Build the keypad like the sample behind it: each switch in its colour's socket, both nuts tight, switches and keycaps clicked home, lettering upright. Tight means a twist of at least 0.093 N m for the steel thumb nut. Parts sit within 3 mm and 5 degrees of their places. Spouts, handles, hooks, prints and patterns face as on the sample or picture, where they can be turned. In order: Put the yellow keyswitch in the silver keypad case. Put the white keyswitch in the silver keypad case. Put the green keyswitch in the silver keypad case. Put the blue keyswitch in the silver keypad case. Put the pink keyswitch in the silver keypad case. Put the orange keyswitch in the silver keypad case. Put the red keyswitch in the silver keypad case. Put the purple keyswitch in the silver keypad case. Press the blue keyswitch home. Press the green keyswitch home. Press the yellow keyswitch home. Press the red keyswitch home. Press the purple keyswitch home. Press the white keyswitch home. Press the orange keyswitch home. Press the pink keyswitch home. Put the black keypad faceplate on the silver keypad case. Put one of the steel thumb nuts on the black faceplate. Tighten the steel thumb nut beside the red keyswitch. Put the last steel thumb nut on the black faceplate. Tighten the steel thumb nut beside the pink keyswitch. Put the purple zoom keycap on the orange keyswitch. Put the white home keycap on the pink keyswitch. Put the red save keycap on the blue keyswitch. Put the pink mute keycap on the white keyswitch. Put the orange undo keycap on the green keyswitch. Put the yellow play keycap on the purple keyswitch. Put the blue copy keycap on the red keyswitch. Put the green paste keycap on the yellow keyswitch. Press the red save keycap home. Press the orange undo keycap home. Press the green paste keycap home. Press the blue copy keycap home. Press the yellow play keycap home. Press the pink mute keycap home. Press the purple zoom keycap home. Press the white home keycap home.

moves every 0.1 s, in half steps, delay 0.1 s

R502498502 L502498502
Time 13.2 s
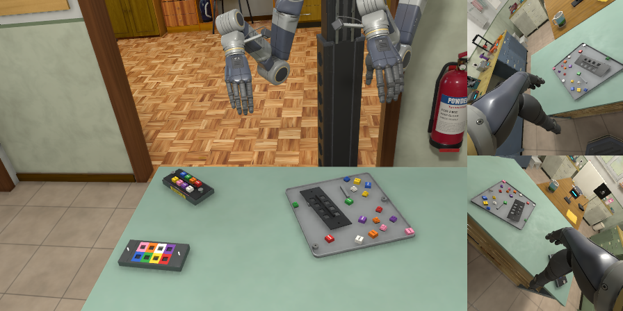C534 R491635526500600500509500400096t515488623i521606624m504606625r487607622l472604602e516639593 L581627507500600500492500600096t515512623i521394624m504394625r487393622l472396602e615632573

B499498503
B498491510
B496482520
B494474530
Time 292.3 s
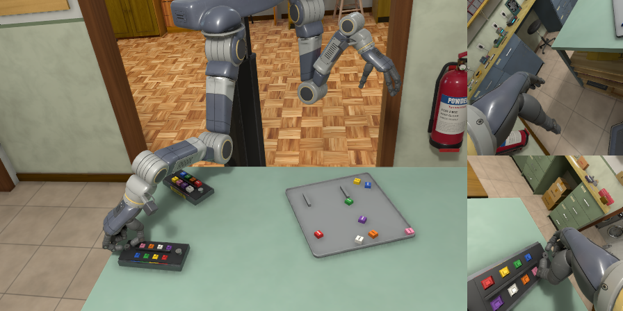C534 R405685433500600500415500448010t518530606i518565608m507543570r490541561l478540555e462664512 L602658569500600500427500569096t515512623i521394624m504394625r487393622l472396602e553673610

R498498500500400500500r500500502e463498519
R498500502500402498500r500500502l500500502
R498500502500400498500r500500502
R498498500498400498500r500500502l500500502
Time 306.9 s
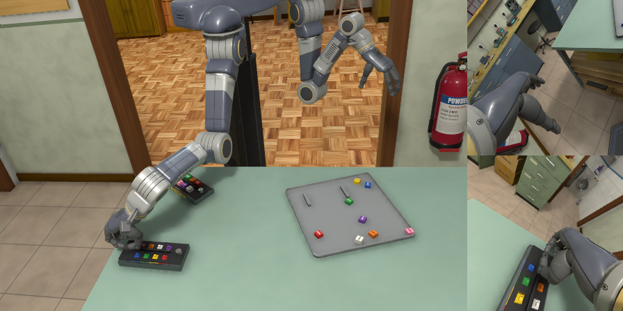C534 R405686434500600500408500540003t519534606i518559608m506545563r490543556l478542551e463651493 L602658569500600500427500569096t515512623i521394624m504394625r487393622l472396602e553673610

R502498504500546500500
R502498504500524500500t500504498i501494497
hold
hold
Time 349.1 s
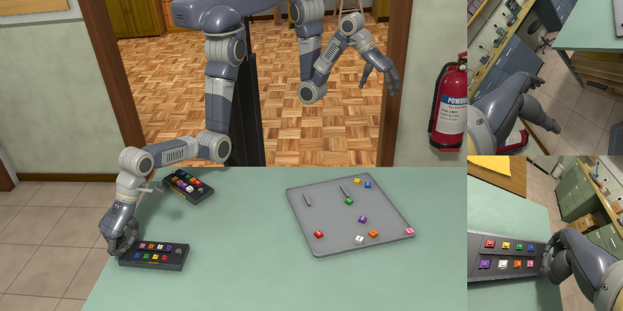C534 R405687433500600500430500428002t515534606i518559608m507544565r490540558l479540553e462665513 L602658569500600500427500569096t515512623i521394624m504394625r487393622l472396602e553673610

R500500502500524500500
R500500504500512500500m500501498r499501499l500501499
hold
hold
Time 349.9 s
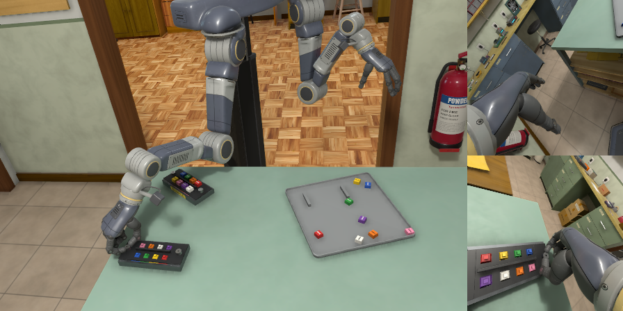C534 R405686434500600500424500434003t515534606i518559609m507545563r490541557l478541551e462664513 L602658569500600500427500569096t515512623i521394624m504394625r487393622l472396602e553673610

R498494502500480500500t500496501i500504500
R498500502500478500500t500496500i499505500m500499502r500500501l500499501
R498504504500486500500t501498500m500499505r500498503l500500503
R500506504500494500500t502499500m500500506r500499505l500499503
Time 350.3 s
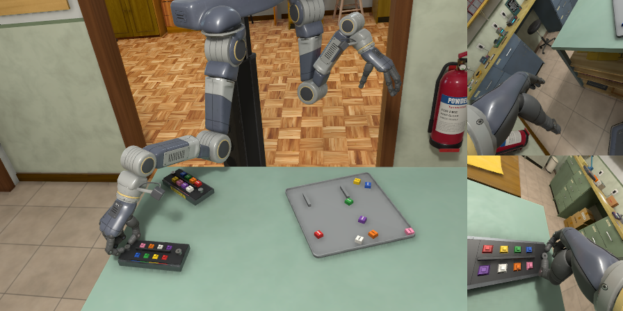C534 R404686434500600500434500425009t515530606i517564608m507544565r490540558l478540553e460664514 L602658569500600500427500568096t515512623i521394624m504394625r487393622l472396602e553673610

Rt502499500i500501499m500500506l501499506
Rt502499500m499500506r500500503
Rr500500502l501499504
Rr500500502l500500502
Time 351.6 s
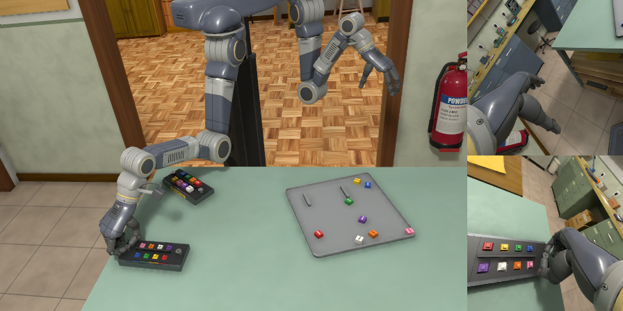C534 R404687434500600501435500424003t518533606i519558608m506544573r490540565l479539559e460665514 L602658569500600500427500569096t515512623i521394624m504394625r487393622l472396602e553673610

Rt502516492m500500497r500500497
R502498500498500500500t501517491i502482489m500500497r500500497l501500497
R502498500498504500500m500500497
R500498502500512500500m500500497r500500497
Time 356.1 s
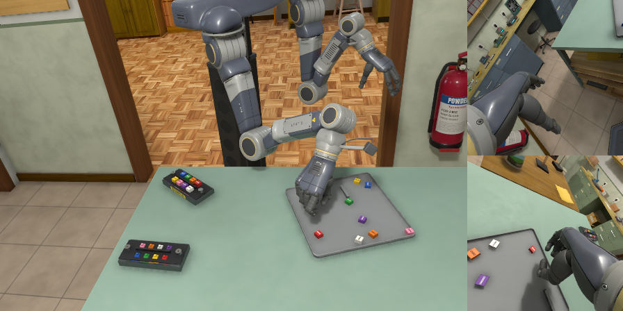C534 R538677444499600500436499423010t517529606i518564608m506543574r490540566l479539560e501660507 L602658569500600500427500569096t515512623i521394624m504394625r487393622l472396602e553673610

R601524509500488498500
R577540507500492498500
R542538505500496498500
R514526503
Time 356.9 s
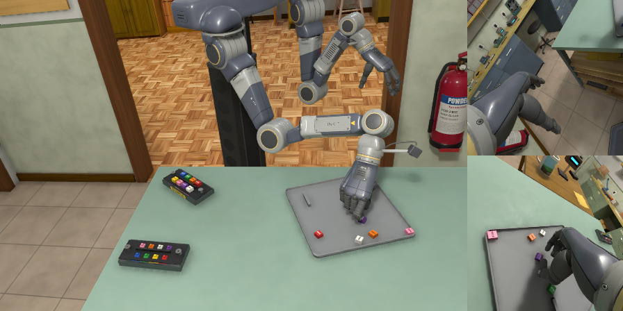C534 R559686446500600500442500419010t517529606i518564608m506543574r490540566l479539560e510656507 L602658569500600500427500569096t515512623i521394624m504394625r487393622l472396602e553673610

hold
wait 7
R500502502500498500500
R500508502500496500500
R500518502
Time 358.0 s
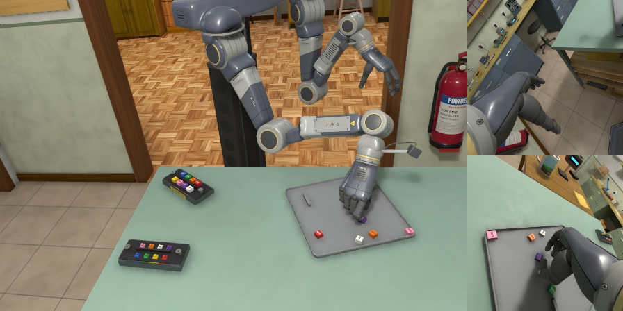C534 R559686446500600500443500418010t517529606i518564608m506543574r490540566l479539560e509657507 L602658569500600500427500569096t515512623i521394624m504394625r487393622l472396602e553673610

R500524500500498500500
R500518500
R498510500
R498504502
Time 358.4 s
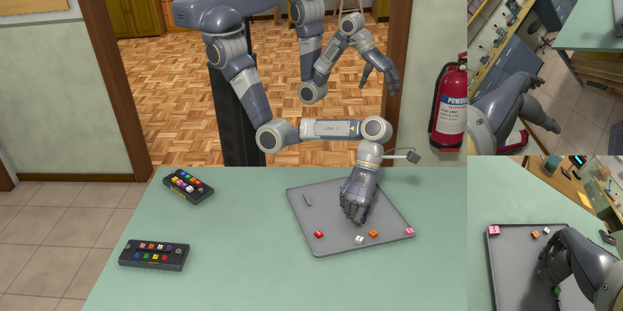C534 R559691446500600500444500417010t517529606i518564608m506543574r490540566l479539560e509657508 L602658569500600500427500569096t515512623i521394624m504394625r487393622l472396602e553673610

hold
hold
Rt500505500i500495500
hold
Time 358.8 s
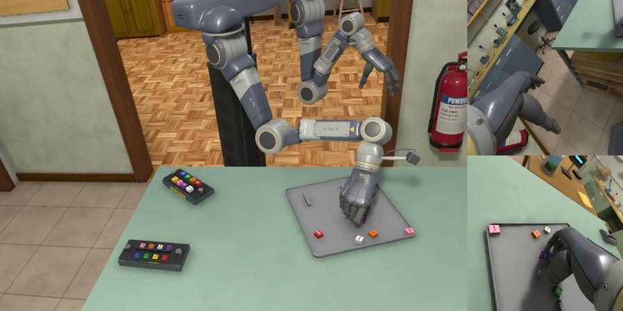C534 R559691446500600500444500417009t517530607i518564608m506543574r490540566l479539560e509658508 L602658569500600500427500569096t515512623i521394624m504394625r487393622l472396602e553673610

Ri501495500
Ri501495500
Rt500499499i500498499
Rt501501498i501496497m500500498r500500498l500500498
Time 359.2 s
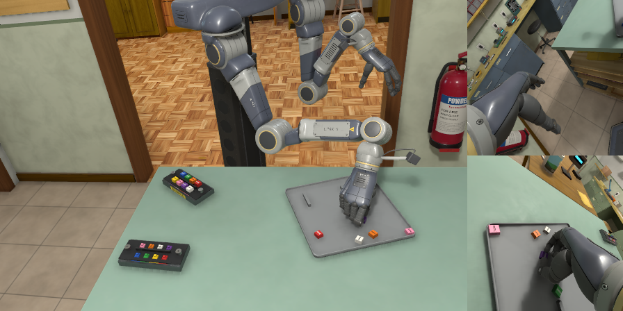C534 R559691446500600500444500417004t517532607i518559609m506543574r490540566l479539560e509658508 L602658569500600500427500569096t515512623i521394624m504394625r487393622l472396602e553673610

Rt501505497i501495496m500500497r500500497
Rm500500497l501500497
Rt501506497i501494497m500500497r500500497
Rm500500497r500500497l501500497
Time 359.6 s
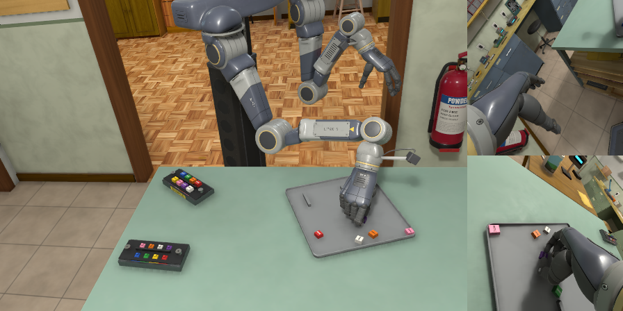C534 R559691446500600500444500417004t518532606i519559608m506543571r491540563l479539557e509657508 L602658569500600500427500569096t515512623i521394624m504394625r487393622l472396602e553673610

Rm500500497
Rt500506497i501493497m500500497r499500497l500500498
Rm500500497r499500497l500500498
R498494500
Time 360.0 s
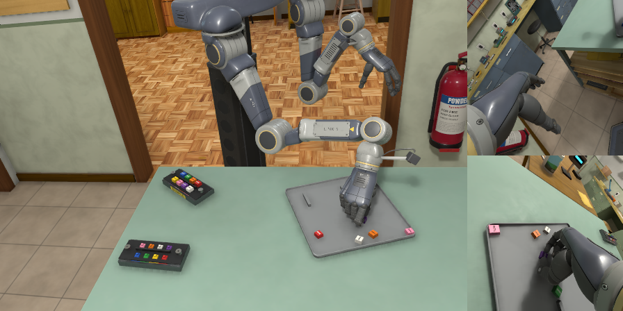C534 R559691446500600500444500417004t518532607i519560608m506544567r490540559l479539554e509657508 L602658569500600500427500569096t515512623i521394624m504394625r487393622l472396602e553673610

R498486502m500500497r500501498l500501498
R488466501500496500500
R468442498500488500500
R436438496500474500500m500501498r500501499l500501499
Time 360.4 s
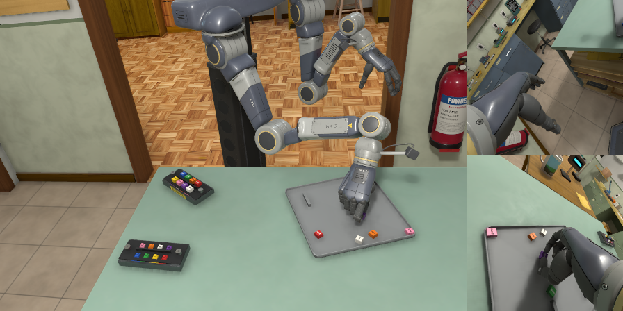C534 R556684446500600500447500415004t518532607i519559608m506544564r490541558l479540552e507658508 L602658569500600500427500569096t515512623i521394624m504394625r487393622l472396602e553673610

R403452495500462500500
R381470492500454500500
R375486491500450500500m500501500r500501499l500501499
R375496492500450500500
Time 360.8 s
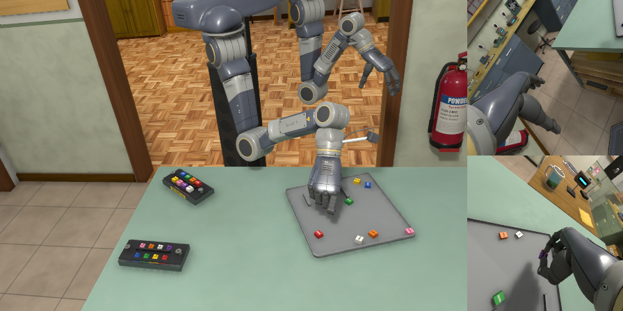C534 R532677443500600500478500402005t518532607i519559608m506545563r490542557l478541551e489667515 L602658569500600500427500569096t515512623i521394624m504394625r487393622l472396602e553673610

R377500492500450500500
R377500492500450502500
R375498492498450502500
R375498492500450502500
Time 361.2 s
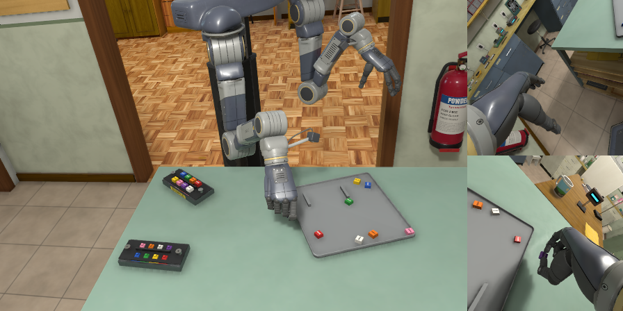C534 R504677441500600500516500401005t518532607i519559608m506545563r490542556l478542551e478671525 L602658569500600500427500569096t515512623i521394624m504394625r487393622l472396602e553673610

R375500492500450502500e467496492
R375500492500448500500
R375498492500448500500
R377498492500448500500
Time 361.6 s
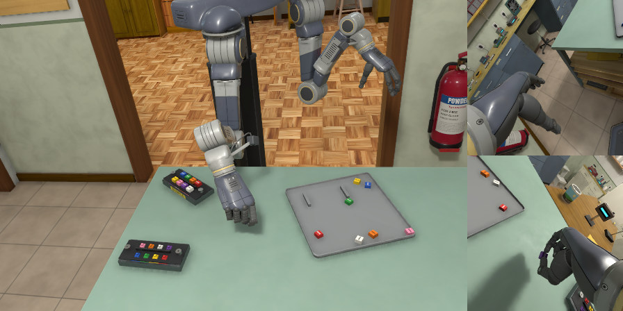C534 R476677439500600500552500415005t518532607i519559608m506545563r490542556l478542551e471669521 L602658569500600500427500569096t515512623i521394624m504394625r487393622l472396602e553673610

R377498492498450500500
R375498492498450500500
R375498492500450502500
R379498492500450502500
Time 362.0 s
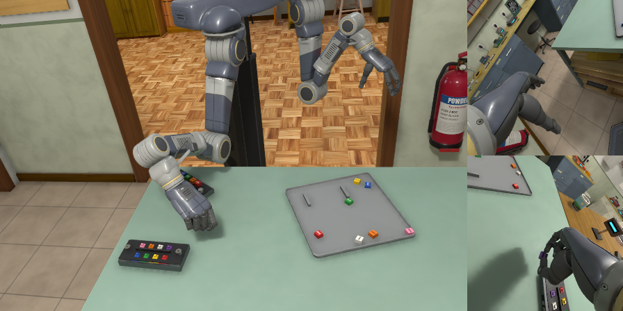C534 R445677436500600500583500444005t518532607i519559608m506545563r490542556l478542551e456660508 L602658569500600500427500569096t515512623i521394624m504394625r487393622l472396602e553673610

R381500492500450500500
R391506493500456500500
R410518496498464502500
R438524500498474502500
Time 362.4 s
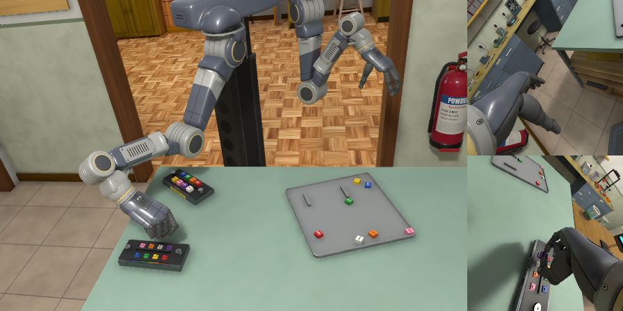C534 R425679434500600500595499470005t518532607i519559608m506545563r490542556l478542551e440644499 L602658569500600500427500569096t515512623i521394624m504394625r487393622l472396602e553673610

R470520502500486500500
R492512503
R500504502
hold
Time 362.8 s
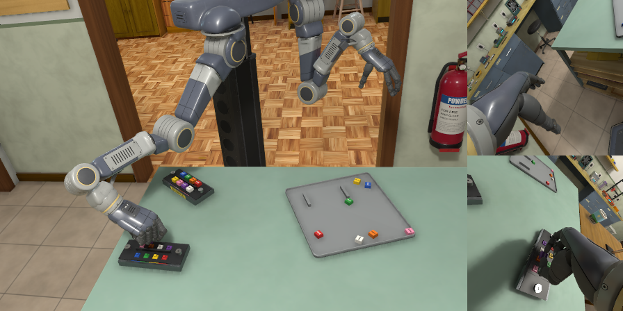C534 R421682434501600500597499476005t518532607i519559608m506545563r490542556l478542551e437639497 L602658569500600500427500568096t515512623i521394624m504394625r487393622l472396602e553673610

hold
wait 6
R498500502
R498502502498498502500
R498504502
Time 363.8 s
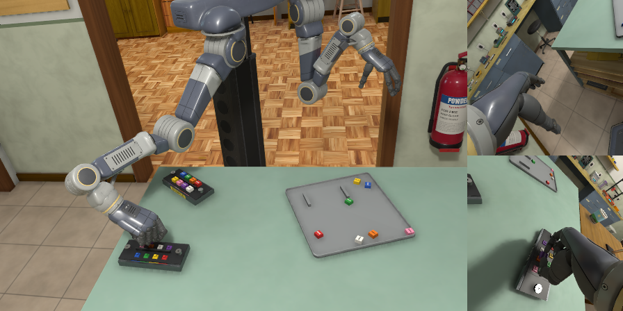C534 R421682434500600500597500476005t518532607i519559608m506545563r490542556l478542551e437640497 L602658569500600500427500569096t515512623i521394624m504394625r487393622l472396602e553673610

R498508502
R498510502
R500510502
R500508502
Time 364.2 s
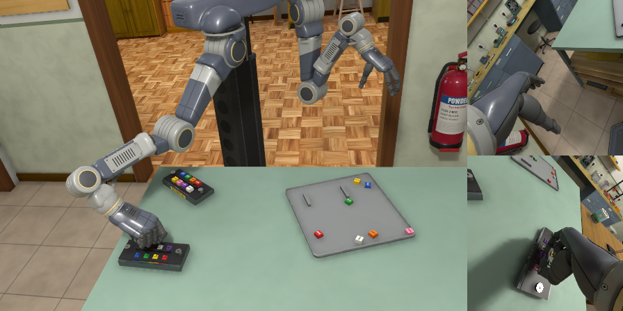C534 R420684434500600499597500477005t518532607i519559608m506545563r490542556l478542551e437640497 L602658569500600500427500569096t515512623i521394624m504394625r487393622l472396602e553673610

hold
hold
hold
Rt500503498i500497499
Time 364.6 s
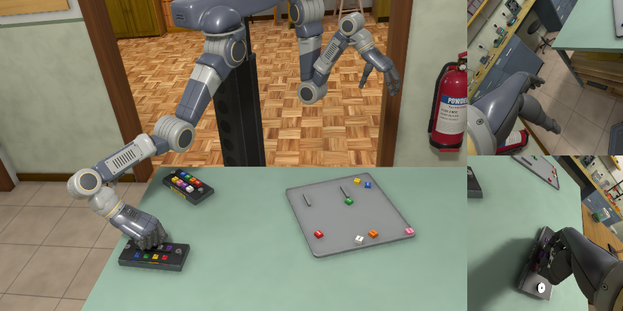C534 R420685434500600499597500477005t518532607i519559608m506545563r490542556l478542551e437640497 L602658569500600500427500569096t515512623i521394624m504394625r487393622l472396602e553673610

Rt501500500i500499500
Rt500498500i500502500
Rt500497500i500503500
Rt500496500i500505500m500500501
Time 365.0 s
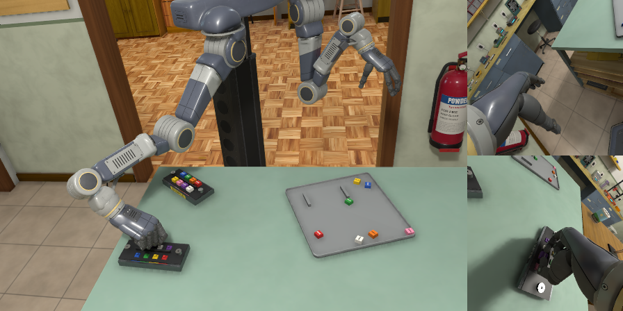C534 R420685434500600499597500477006t518532607i518560608m506545563r490542556l478542551e437640497 L602658569500600500427500569096t515512623i521394624m504394625r487393622l472396602e553673610

Rt499498500i499504500m500499505r500498503l500499501
Rm500500506r500498506l501498505
Rm500500506r500499505l500498504
Rm500500506r500500503l501498506
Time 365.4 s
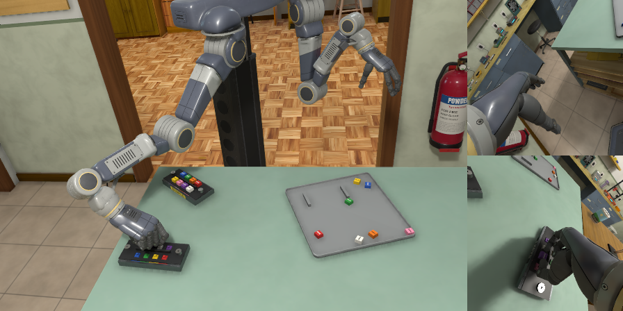C534 R420685434500600499597500477011t517529607i518565608m506545568r490540560l478540554e437640497 L602658569500600500427500569096t515512623i521394624m504394625r487393622l472396602e553673610

Rm500499505r500500502
Rm500500502r500500502l501500504
Rm500500501r500500502l500500502
Rm500499501r500500502
